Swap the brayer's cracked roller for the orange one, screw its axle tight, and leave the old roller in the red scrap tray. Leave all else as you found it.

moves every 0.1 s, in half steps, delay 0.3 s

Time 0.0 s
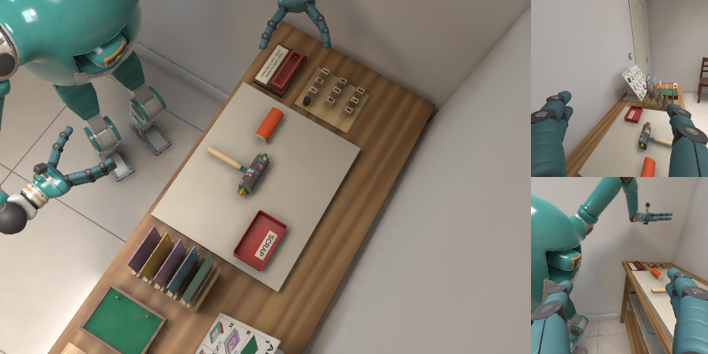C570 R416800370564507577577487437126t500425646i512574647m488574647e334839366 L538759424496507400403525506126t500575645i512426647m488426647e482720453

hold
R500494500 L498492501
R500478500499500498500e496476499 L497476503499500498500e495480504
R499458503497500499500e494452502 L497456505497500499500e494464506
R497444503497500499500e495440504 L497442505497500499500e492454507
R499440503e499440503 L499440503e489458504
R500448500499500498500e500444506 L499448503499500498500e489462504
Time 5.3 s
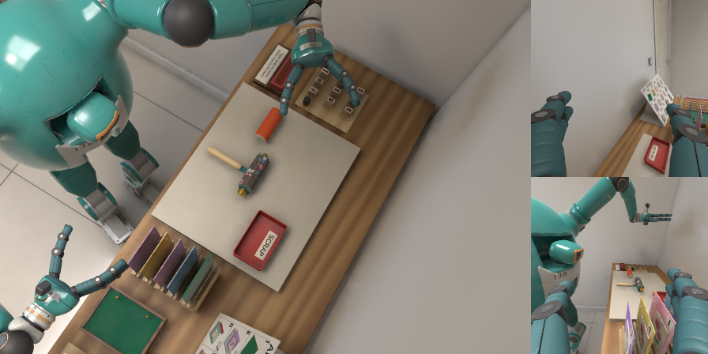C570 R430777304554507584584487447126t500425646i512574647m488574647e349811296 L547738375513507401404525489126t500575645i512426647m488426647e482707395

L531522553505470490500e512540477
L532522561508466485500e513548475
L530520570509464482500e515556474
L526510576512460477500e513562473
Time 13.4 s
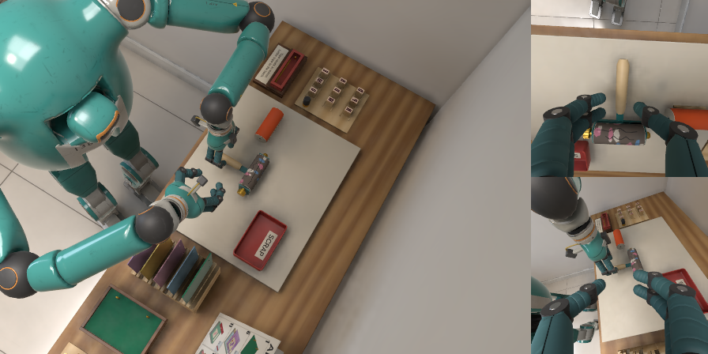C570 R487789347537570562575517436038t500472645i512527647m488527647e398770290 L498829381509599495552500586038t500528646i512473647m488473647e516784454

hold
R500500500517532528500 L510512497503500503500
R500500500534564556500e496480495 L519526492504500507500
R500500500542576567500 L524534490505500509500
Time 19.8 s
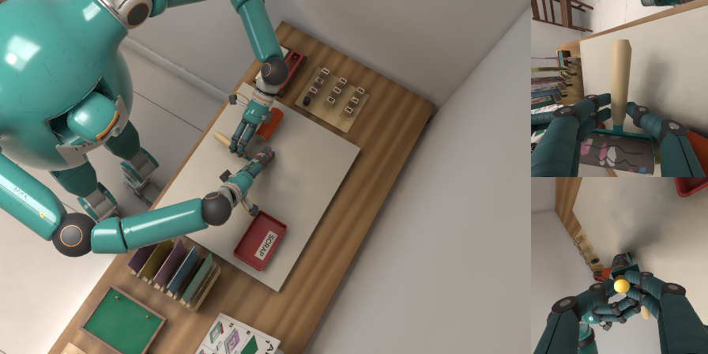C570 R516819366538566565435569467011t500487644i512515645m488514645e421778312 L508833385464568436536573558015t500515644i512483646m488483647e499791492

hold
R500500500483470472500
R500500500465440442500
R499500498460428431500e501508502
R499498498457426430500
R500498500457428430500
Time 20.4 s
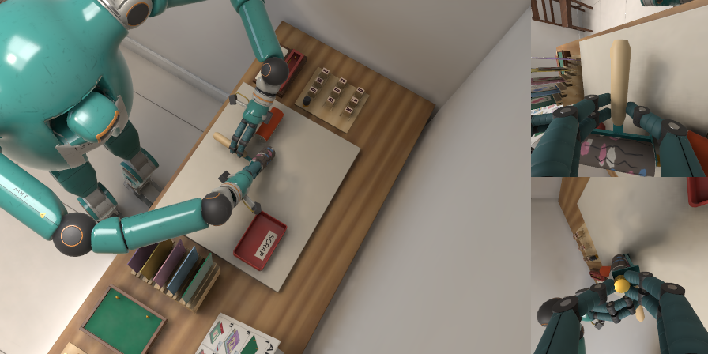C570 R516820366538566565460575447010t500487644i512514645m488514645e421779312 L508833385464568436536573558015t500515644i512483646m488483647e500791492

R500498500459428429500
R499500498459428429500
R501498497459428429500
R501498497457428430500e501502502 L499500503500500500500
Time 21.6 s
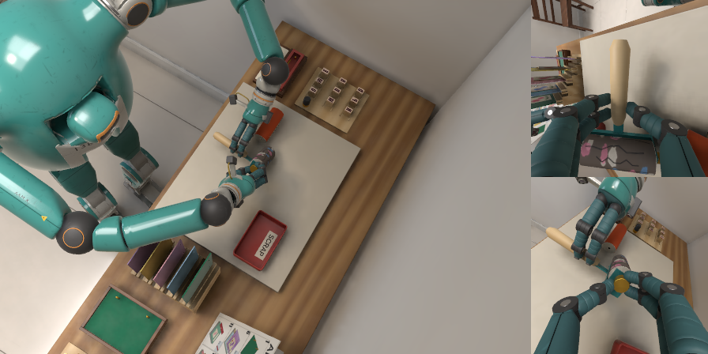C570 R516820366538566565588452498011t500486644i512514645m488513645e420784314 L508833385464568436535574558015t500516645i512483646m488483646e500791492

R499498498457428430500t500518492
R500498500457428430500
R500498500459428429500
R500500500457428430500t500517492e500498500
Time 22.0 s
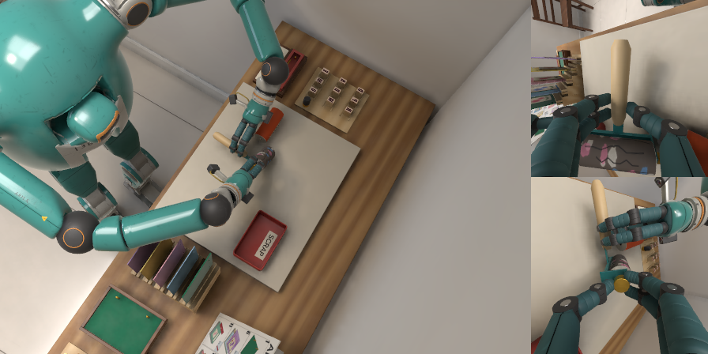C570 R516820366538566565538425554011t500486644i512514646m488514645e420785315 L508833385464568436535574558015t500516645i512483646m488483646e499791492

R500498500457428430500i500486494m500487494
R500498500457426430500
R500502500458426431500
R498498501458428431500
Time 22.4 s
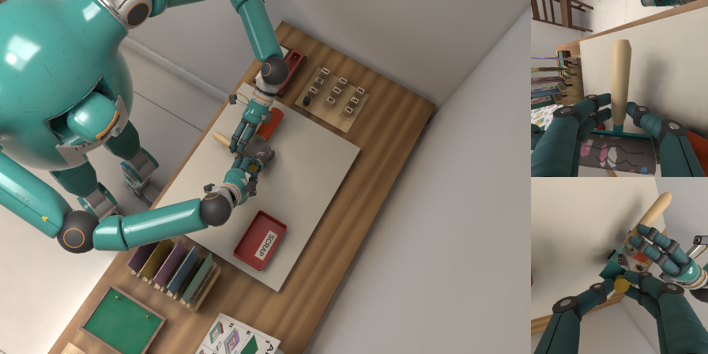C570 R516819366538566565456451575011t500486644i512514646m488513645e420786315 L508833385464568436535574558015t500516645i512483646m488483646e499791492

R498498501461432435500t500513495i500489496m500490496
R498500501476456457500t500504499i500496499m500497499
Rt500499500i500501500m500501500
R500500500499498496500t500498500i500502500m500502500
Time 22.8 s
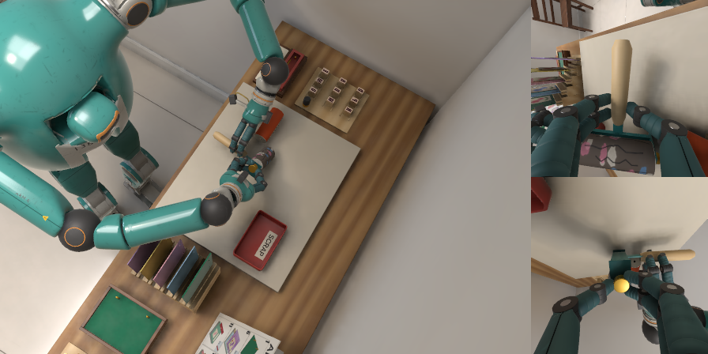C570 R516819366538566565414499551011t500486644i512514646m488514645e420786316 L508833385464568436535573558015t500516645i512483646m488483646e499791492

Rt500497500i500504500m500503500
Rt500497500i500504500m500504500
Rt500493500i500507500m500508500
hold
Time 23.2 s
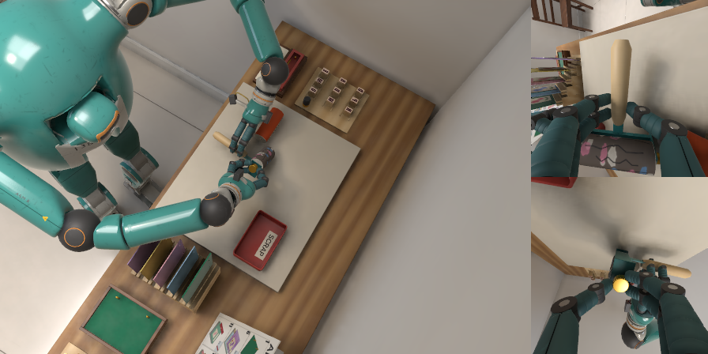C570 R516819366538566565409515538016t500483645i512516646m488515646e420787316 L508833385464568436535573558015t500516645i512483646m488483646e499791492

Ri500504501m500505501
R500500500502504506500i500502501
R500500500518530530500 Lt500474487i500524488m500525487
R500500500534558556500i500501500e500494494
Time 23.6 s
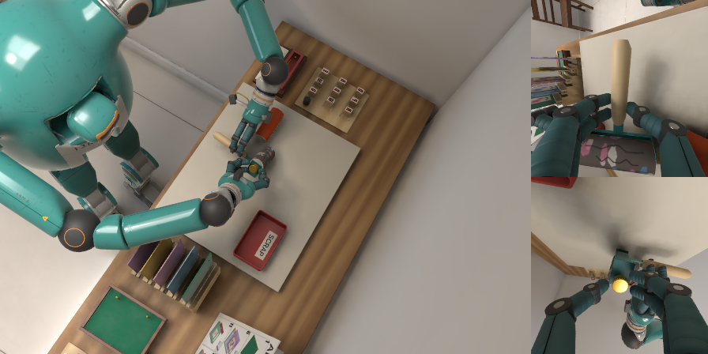C570 R516819366538566565409515539030t500476645i512522646m488523646e420787316 L508833385464568436535573558015t500516645i512483646m488483646e499791492

R500500500540570569500
R500500500541572571500
R501498502543574570500
R500500500543574570500
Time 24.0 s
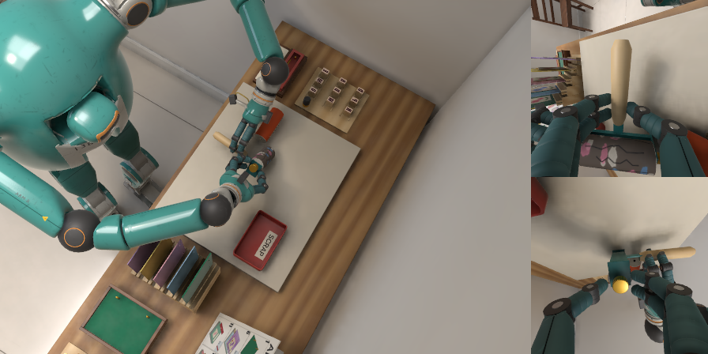C570 R516819366538566565424482563031t500475645i512524647m488524647e420787316 L508833385464568436535573558015t500516645i512483646m488484646e499791492

R500500500543574570500e500492494
R500500500543572570500
R499498498543572570500
R499500498543574572500
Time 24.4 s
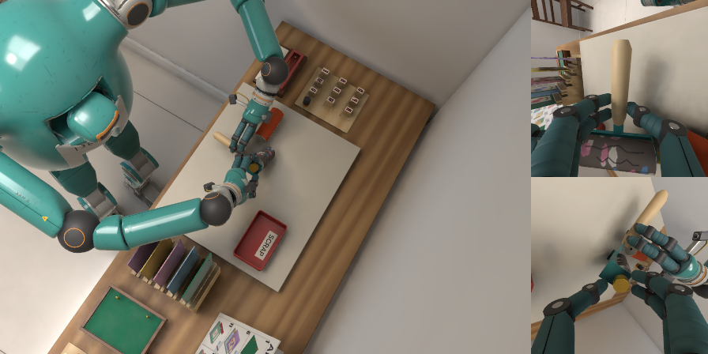C570 R516820366538566565497431572031t500475645i512524647m488524647e420786315 L508833385464568436535573558015t500516645i512484646m488484646e499791492

R500500500543574572500
R500500500543574570500
R500500500541572571500e501490496
R500500500541572573500
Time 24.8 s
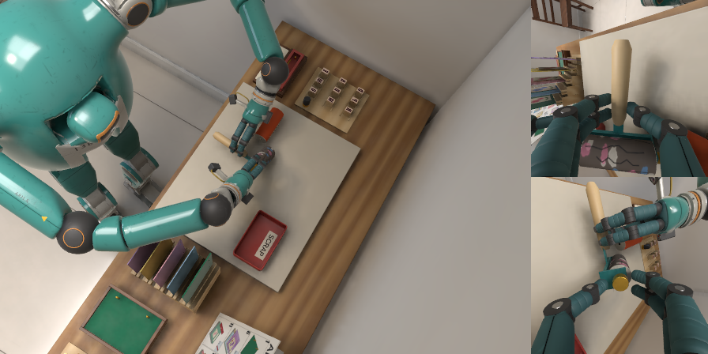C570 R516819366538566565566431531031t500475645i512524647m488524647e420785315 L508833385464568436535573558015t500516645i512484646m488484646e499791492

R500500500543574572500
R499500503543574570500
R498500501543574570500e498490494
R500500500543574570500
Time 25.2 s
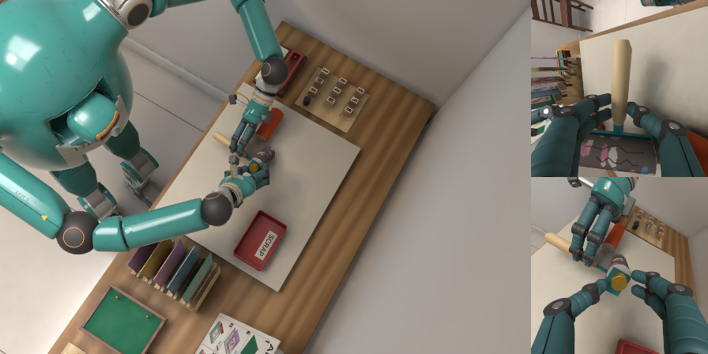C570 R516819366537566565593477470031t500475645i512524647m488524647e420783314 L508833385464568436535573558015t500516645i512484646m488484646e500791492

R502498499543574570500
R500502500543572570500
R499500498543572570500
R500500500543574572500t500503500i500496500m500496500e500486494
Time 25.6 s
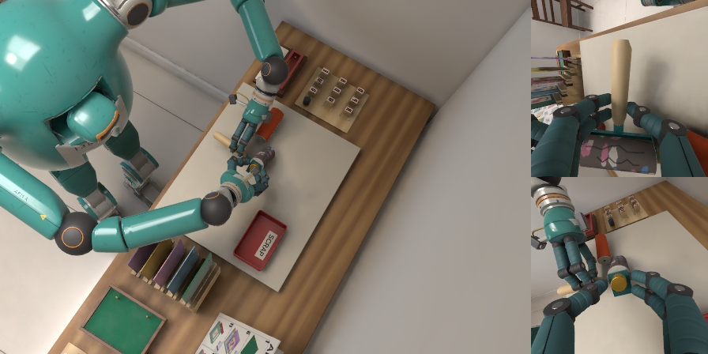C570 R516819366538566565559537428031t500475645i512524647m488524647e420782313 L508833385464568436535573558015t500516645i512484646m488484646e499791492

R500498500541574573500t500510500i500489500m500489500
R500498500541572571500t500507498i500494498m500494498
R500500500543572570500t500501500i500498500m500497500
R500502500539568565500t500501500i500499500m500498500
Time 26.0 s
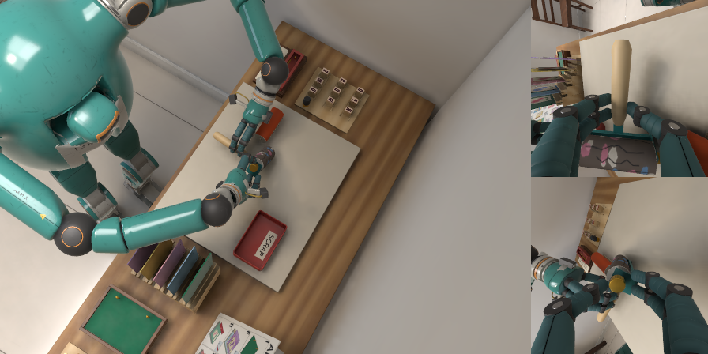C570 R516819366538566565497571430028t500477645i512522647m488522647e420780313 L508833385464568436535573558015t500516645i512484646m488484646e499791492

R500500500523544541500t500512496i500490497m500490497
R498500501509516514500t500524490i500481493m500481493
Rt500528485i500478490m500478490
R499500498496494495500t500525486i500482492
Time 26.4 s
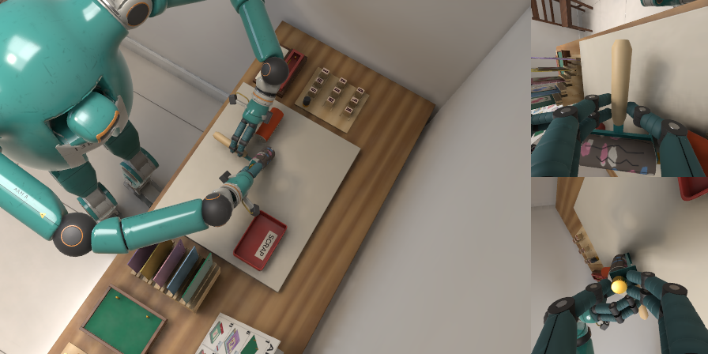C570 R516819366538566565434569469019t500481645i512517646m488516646e421778312 L508833385464568436535573558015t500516645i512484646m488484646e500791492

R500500500482468470500t500523488i500484493m500481491
R500500500466442444500t500517493i500488496m500486495
R498500501460430431500t500515494i500489496m500487495e499506503
R500500500457426430500
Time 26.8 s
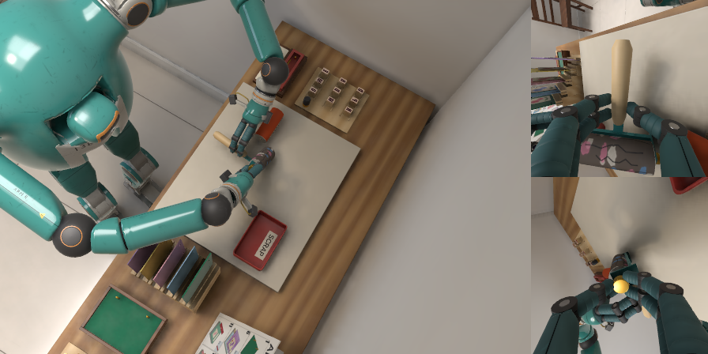C570 R516819366538566565441571462011t500485644i512512645m488514646e421778312 L508833385464568436536573558015t500516645i512484646m488484646e500791492

R500502500457426430500i500490496
R500502500457426430500t500517492i500488495m500486494
R500500500457426428500
R500500500457426428500t500520491i500487495m500484494
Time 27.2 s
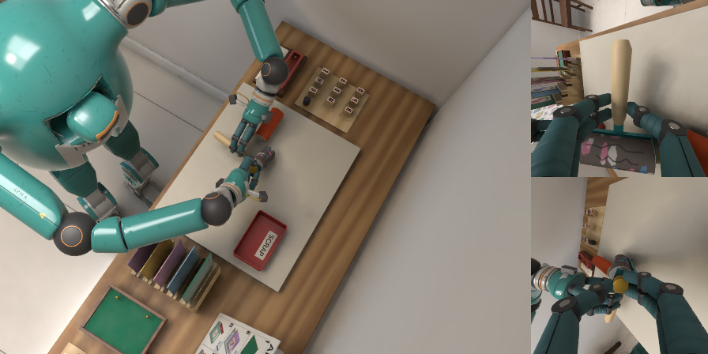C570 R516819366537566565502569428011t500484644i512513645m488514646e420779313 L508833385464568436536573558015t500516645i512484646m488484646e499791492

R500500500457426428500t500521490i500486494m500484493e499506498
R500500500459426429500t500520490
R501500497457426430500
R501500497457426428500
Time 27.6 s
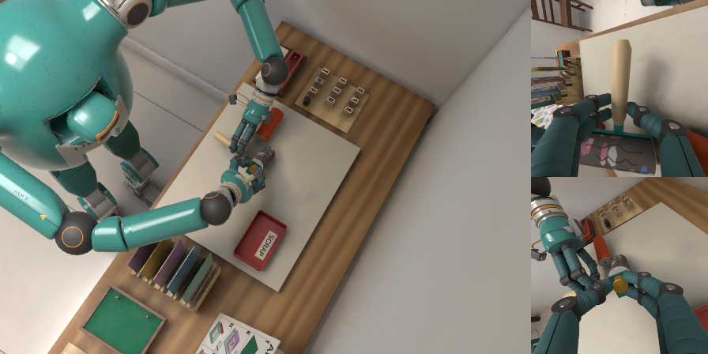C570 R515819366538566565576518437011t500485644i512512645m488513646e420782314 L508833385464568436535573558015t500516645i512483646m488484646e500791492

R502500499457426428500
R500500500457426430500t500519491i500487495m500485494
R500500500459426429500e500502500
R500500500459426427500
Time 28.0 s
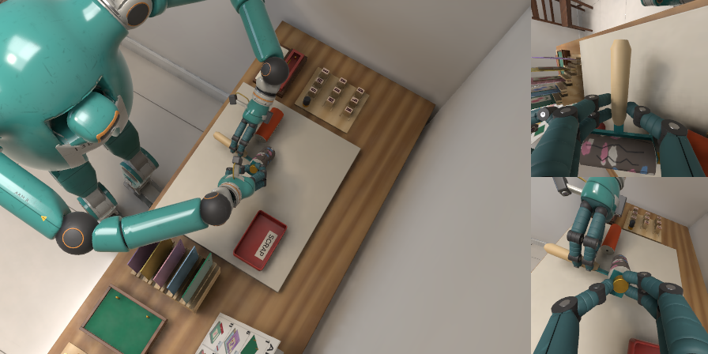C570 R515820366538566565592465482011t500485644i512512645m488513646e420784314 L508833385464568436535573558015t500516645i512483646m488484646e500791492

R499500498457426428500
R500500500457426430500
R500500500457426430500
R500500500457426428500
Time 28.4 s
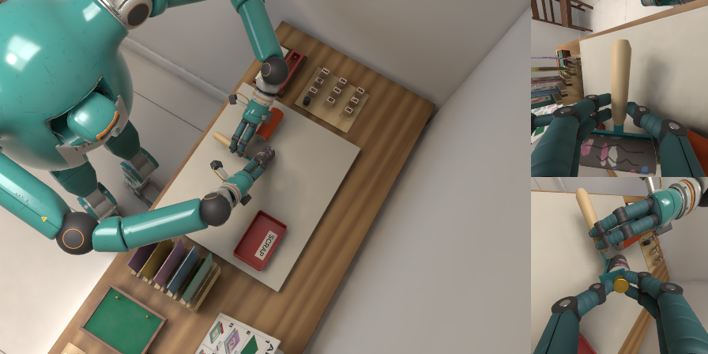C570 R515820366538566565554427542011t500485644i512513645m488514646e420785314 L508833385464568436535573558015t500516645i512483646m488484646e500791492

R500500500457426428500
R500500500457426430500e500498500
R500500500457426430500t500518492
R500500500459426427500
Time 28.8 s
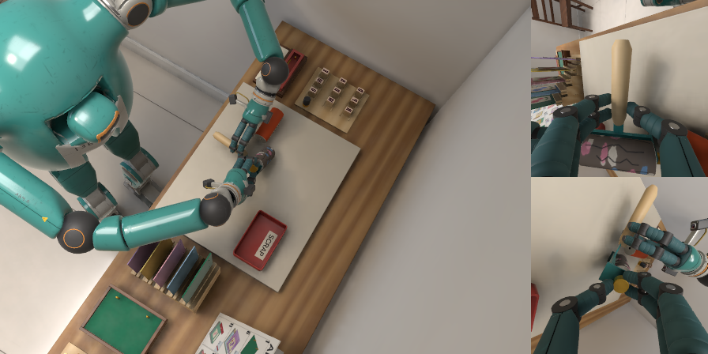C570 R515820366538566565481437575011t500485644i512513645m488514646e420786315 L508833385464568436535573558015t500516645i512484646m488484646e500791492

R501500502459426427500 Lt500474488i500524488
R499500503460432433500t500514494i500490496m500489495
R498500501474456458500t500505498i500497499m500496499
Rt500499500i500501500m500501500
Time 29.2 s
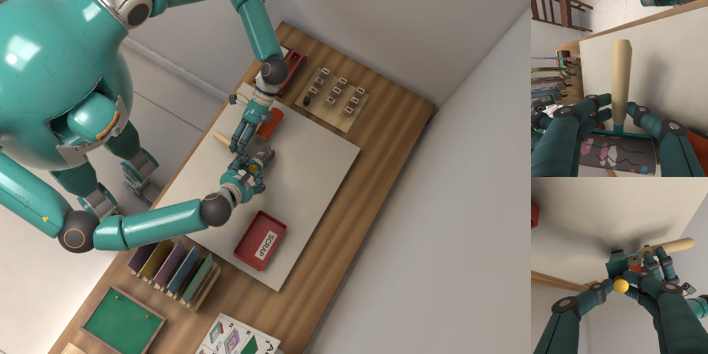C570 R516820366538565565420487559011t500485644i512513645m488514646e420787316 L508833386464568436535573558015t500516645i512484646m488484646e500791492

R500500500497498497500t500498500i500502500m500502500
Rt500498500i500504500m500503500
R500502500500500500500t500497500i500505500m500504500
Rt500493500i500508501m500508500
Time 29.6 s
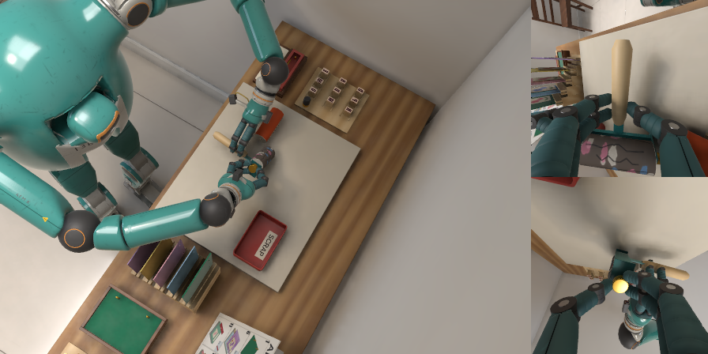C570 R515819366538566565408517536015t500482645i512514646m488515646e420787316 L508833385464568436536573558015t500516645i512484646m488484646e500791492

Rt500492500i500507501
Rt500496500
R501498502i500503500
R501496502498500501500i500502500
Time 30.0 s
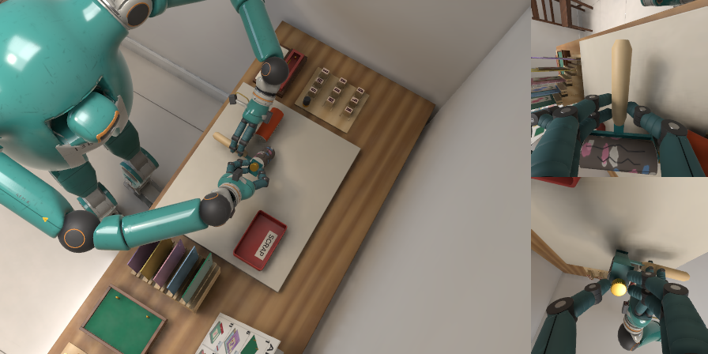C570 R515820366538566565408518536028t500476645i512521646m488522646e420788316 L508833385464568436535573558015t500517645i512484646m488484646e500791492

R503494503500506506500
R503496501514532531500
R500500500532558557500e501488497
R500500500540572567500
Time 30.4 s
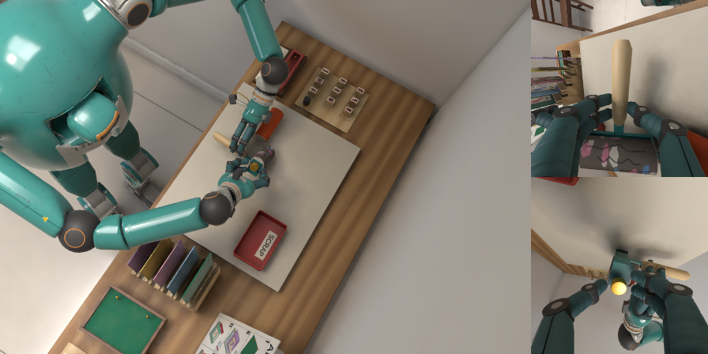C570 R516819366538566564408517536032t500475645i512523646m488524646e420787316 L508833385464568436535573558015t500517645i512484646m488484646e500791492

R499498498542576569500
R498500501543576570500
R500502500543576570500
R500500500543574570500
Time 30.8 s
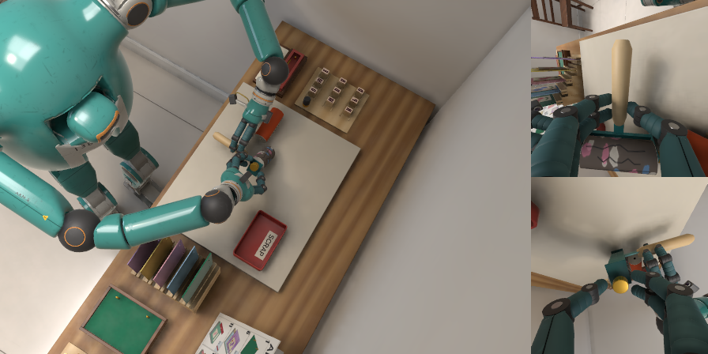C570 R516819366538567564442464573032t500475645i512524646m488524646e421785316 L508833385464568436535573558015t500517645i512484646m488484646e499791492

R500500500543574570500e501492496
R500500500543576570500
R500500500541576571500
R500498500542576569500 Lt500473487i500523489m500523489
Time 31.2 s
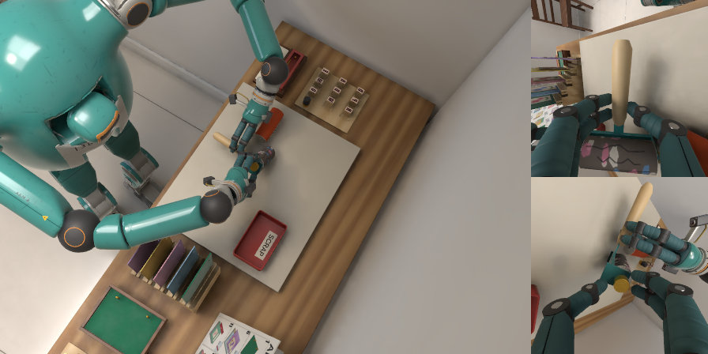C570 R516819366537567564504430571032t500475645i512524646m488524646e421785316 L508833385464568436535573558015t500517645i512484646m488484646e499791492

R500498500542576569500
R499502498543576570500
R500500500543574570500e502488499
R501500502543574570500
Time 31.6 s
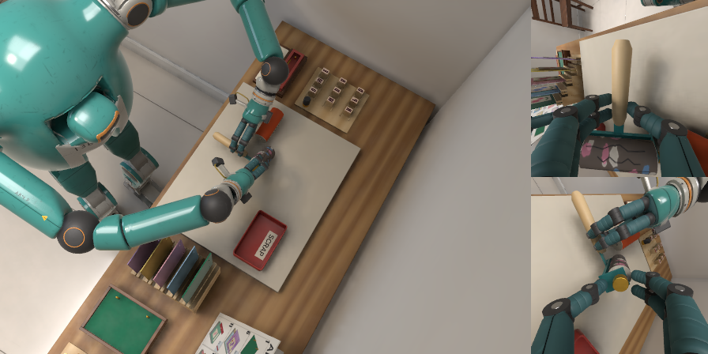C570 R516819366538567563571435527032t500475645i512524646m488524646e421784315 L508833385464568436535573558015t500517645i512484646m488484646e499791492

R502498499543576570500
R500502500543576570500
R500500500540576569500
R500500500540576569500e500490494
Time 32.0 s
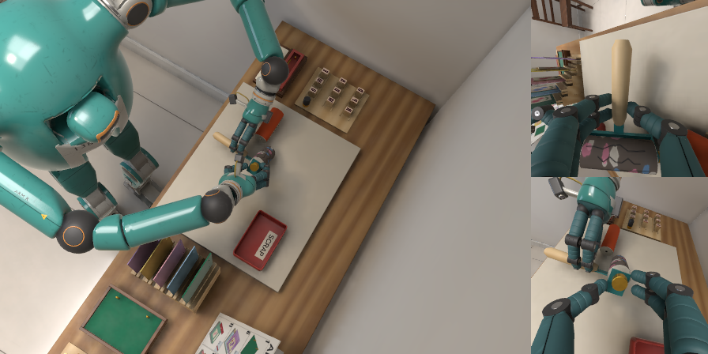C570 R516819366537568564590490458032t500475645i512524646m488524646e421782315 L508833386464568436535573558015t500517645i512484646m488484646e499791492

R500500500543576570500
R500500500543576570500
R500500500543574570500t500503500i500496500m500497500
R500500500542574569500t500511500i500489500m500489500e500488494
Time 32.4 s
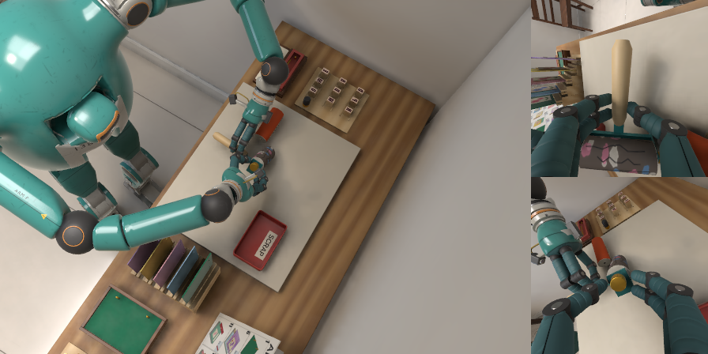C570 R516819366537568563552541425032t500475645i512524646m488524646e421781314 L508833385464568436535573558015t500517645i512484646m488484646e499791492

R500500500542576569500
R499498498543576570500t500506499i500495499m500495499
R500500500539570565500t500512494i500491496m500491496
R500500500525544540500t500518490i500488493m500488493
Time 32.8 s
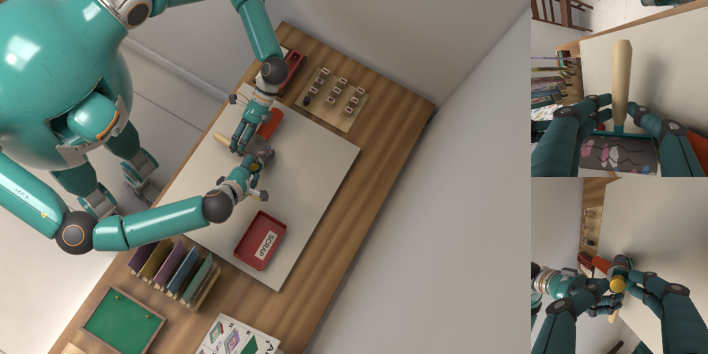C570 R516819366537568564470574440017t500482645i512516647m488516646e421779313 L508833385464568436535573558015t500517645i512484646m488484646e500791492

R500500500509516514500t500518490i500487494m500487494
Rt500520489i500485493m500485493
R500500500496494495500t500521489i500484493m500484493
R499500498482468470500t500523488i500481492m500481492
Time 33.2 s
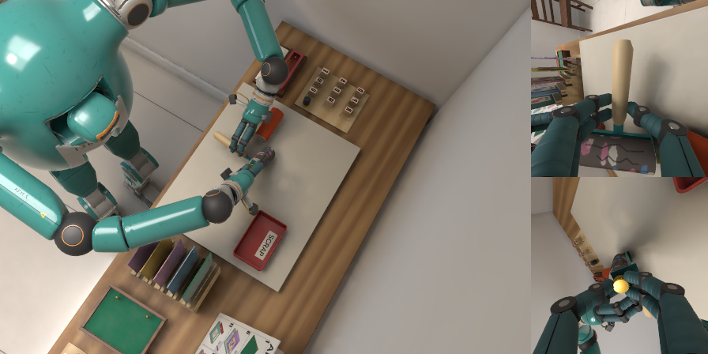C570 R516819366537567564432567470011t500485643i512514645m488514645e421778312 L508833385464568436536573558015t500517645i512484646m488484646e500791492

R499500498466440446500
R500498500460428433500
R500498500457426430500e499504503
R499500498457424430500
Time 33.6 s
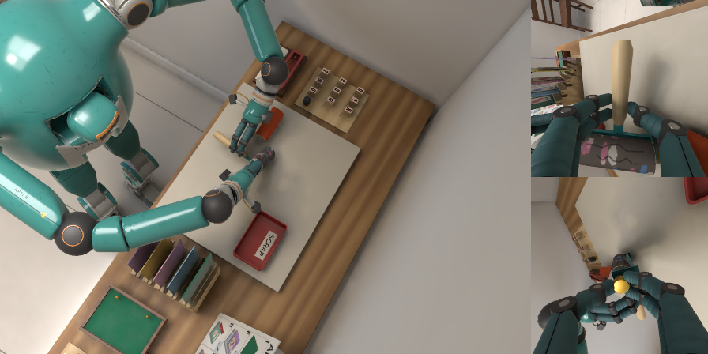C570 R516819366537568564456573448010t500486643i512513644m488514645e421779313 L508833385464568436536573558015t500517645i512484646m488484646e500791492

R499500498457424430500
R499502498460424431500
R500500500460424431500
R502500499457424430500e499502498
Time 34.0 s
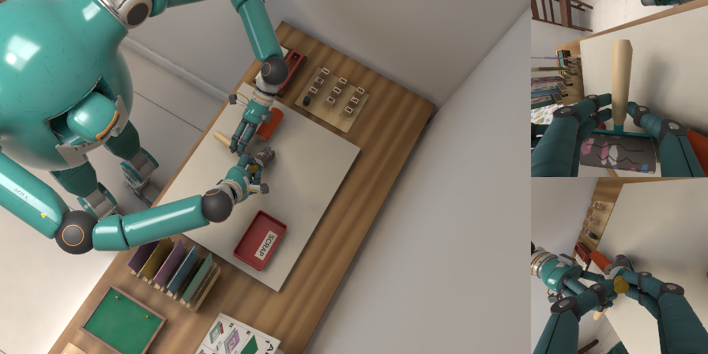C570 R516819366537568563530556423010t500486643i512512645m488514645e421781314 L508833385464568436536573558015t500516645i512484646m488484646e500791492

R502498499457424430500
R501498497457424430500
R502498499459424429500
R500500500459424429500
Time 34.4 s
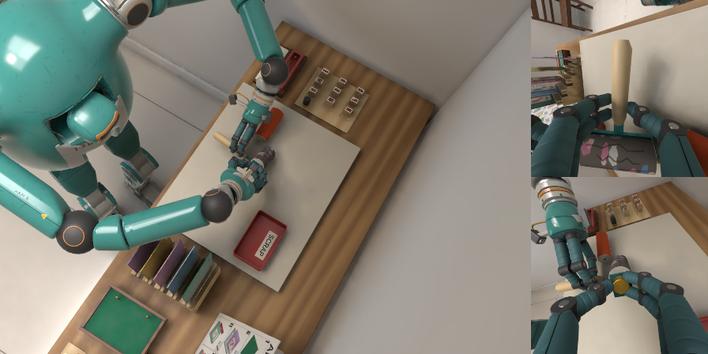C570 R516819366537568563585502448010t500485643i512512645m488513645e421782314 L508833385464568436535573558015t500516645i512484646m488484646e500791492

R499500498457426430500
R499498498457426430500
R502498499458424431500e501498502
R502498499458424431500
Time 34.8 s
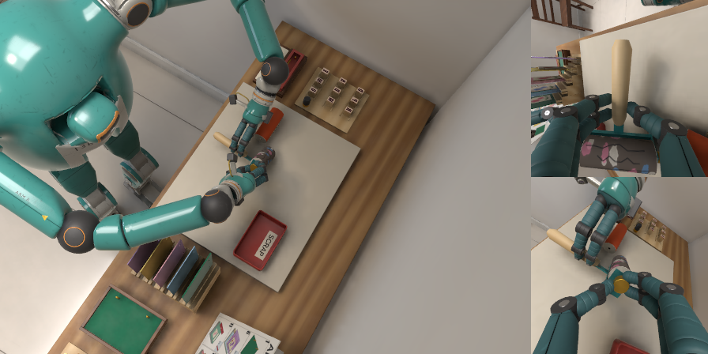C570 R516819366537568564588452499010t500486643i512513645m488513645e421784315 L508833385464568436535573558015t500517645i512484646m488484646e500791492

R499498498457424430500
R499498498459424429500
R500498500459424429500
R500500500457424430500
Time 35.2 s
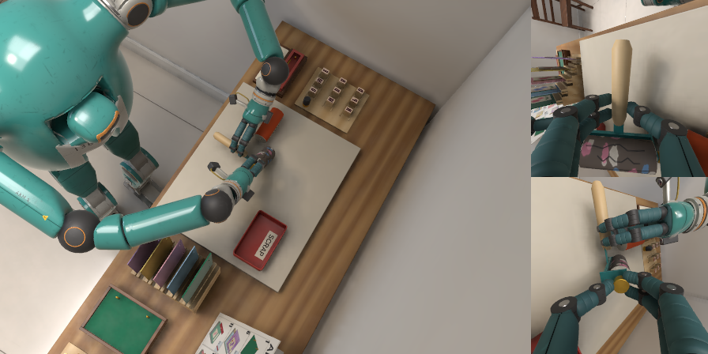C570 R516819366537568563529427561010t500486643i512513645m488514645e421785315 L508833385464568436535573558015t500517645i512484646m488484646e500791492

R500500500457424430500e500496500
R500498500457424430500
R500498500457426430500
R498500501458426431500
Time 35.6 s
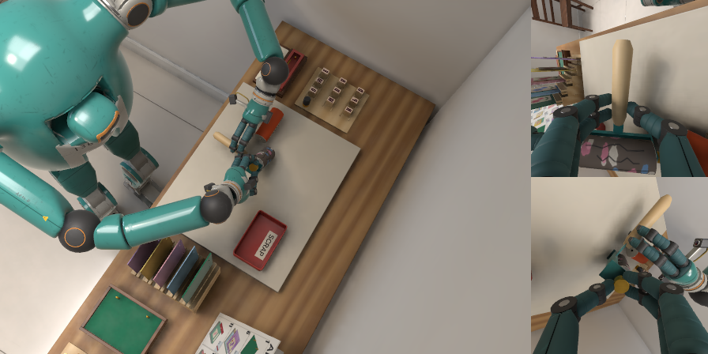C570 R516819366537567564462448577010t500486643i512513645m488514645e421786316 L508833385464568436535573558015t500517645i512484646m488484646e499791492

R500500500461430435500t500518492i500486494m500485494
R500500500475454460500t500506497i500495498m500495498
R500500500491482484500t500499500i500501500m500501500
Rt500498500i500502500m500502500
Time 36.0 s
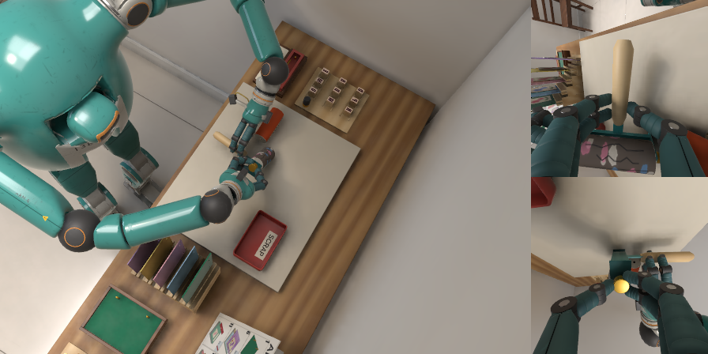C570 R516819366538567564410510543010t500486643i512513645m488514645e421786316 L508833385464568436536573558015t500517645i512484646m488484646e499791492

Rt500497500i500503500m500503500
Rt500497500i500504500m500504500
Rt500494501i500508501m500507501
Rt500494501
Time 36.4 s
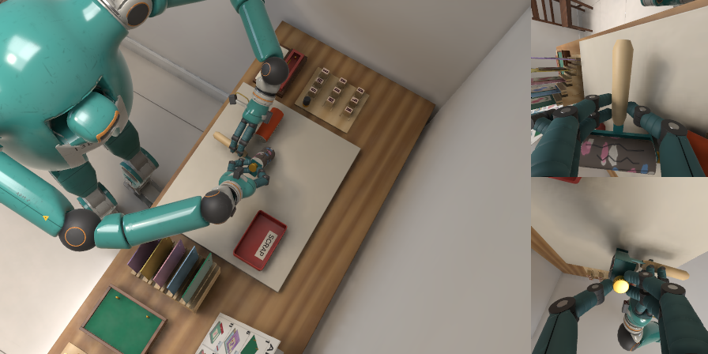C570 R516819366537567564408518535015t500483644i512515645m488516645e421786316 L508833385464568436536573558015t500517645i512484646m488484646e499791492

Rt500495501 Lt500473486
R500500500502506506500t500497501i500503501
R500500500517532528500
R500500500534558554500
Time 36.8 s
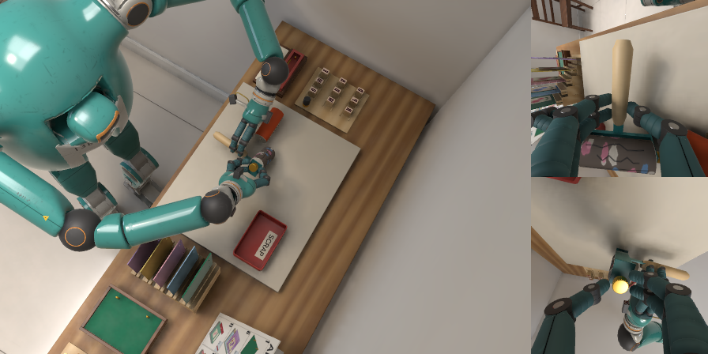C570 R516819366537567564408518535027t500477644i512522646m488522646e421786316 L508833385464568436535573558015t500517645i512484646m488484646e499791492

R500502500540572567500m500501500e501492496
R500500500541574571500
R500498500543576570500
R498500501543576570500
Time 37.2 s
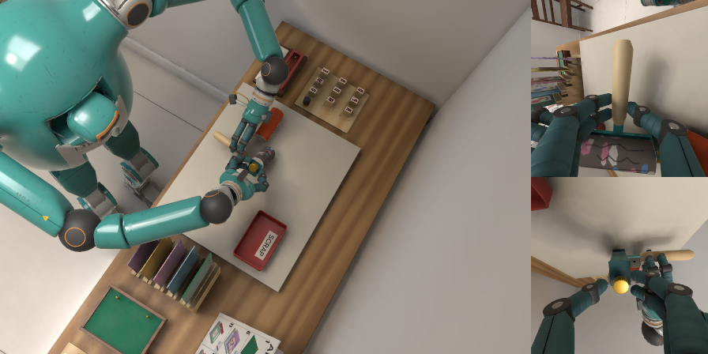C570 R516819366537567564422486561031t500475645i512523647m488523646e421786316 L508833385464568436535573558015t500517645i512484646m488484646e499791492

R500500500542576569500
R500500500542576569500
R500500500543576570500e501492496
R500500500543574570500
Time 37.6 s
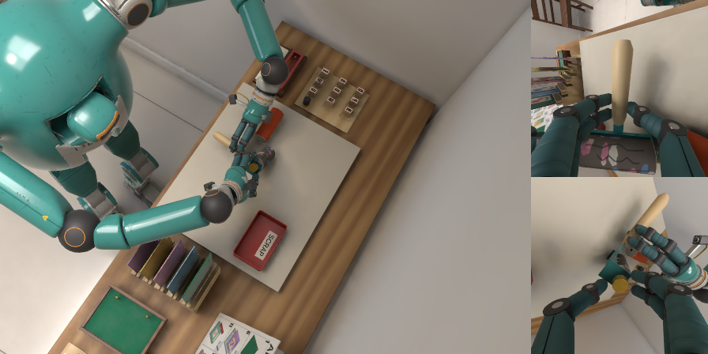C570 R516819366537568564484437576031t500475645i512523647m488524646e421785316 L508833385464568436535573558015t500517645i512484646m488484646e499791492

R500500500543574570500
R500500500543576570500
R500500500541576571500
R500500500540576569500e501490496
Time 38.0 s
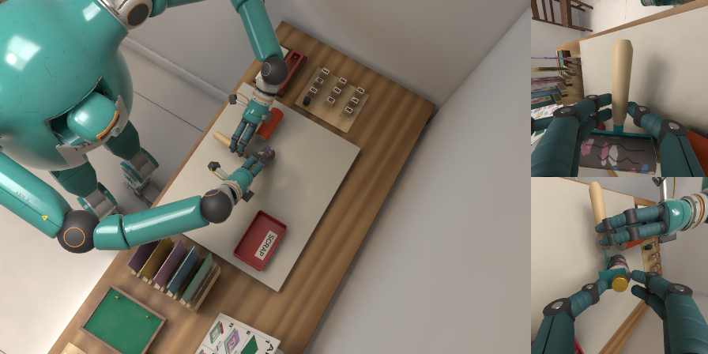C570 R516819366537567564564432535032t500475645i512523647m488524646e421784315 L508833385464568436535573558015t500517645i512484646m488484646e499791492

R500500500542576569500
R500498500542576569500
R500502500543574570500
R500500500543574570500e501490497
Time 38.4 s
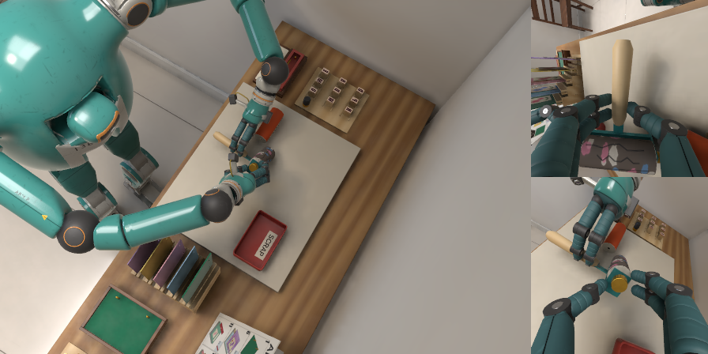C570 R516819366538568563593474473032t500475645i512523647m488524646e421783314 L508833385464568436535573558015t500517645i512484646m488484646e499791492

R500500500543576570500
R500498500542576569500
R500500500542576569500
R500500500543576570500t500503500i500496500m500497500
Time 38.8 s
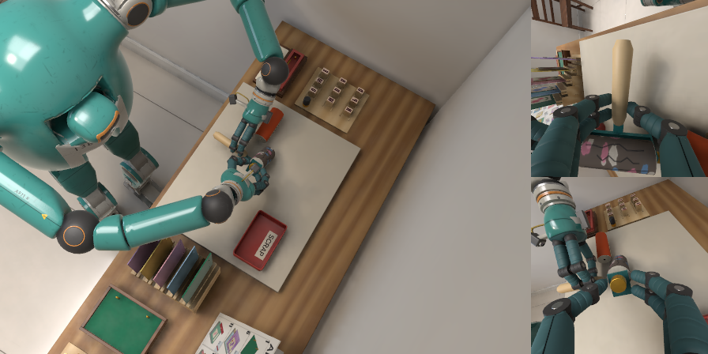C570 R516819366537568564561534428032t500475645i512523647m488524646e421781314 L508833385464568436535573558015t500517645i512484646m488484646e499791492

R500500500543576570500t500511500i500490500m500489500e501486496
R500500500543576570500t500507498i500494498m500495499
R500500500543574570500t500501500i500498500m500499500
R500502500539570565500t500499500i500496500m500496500
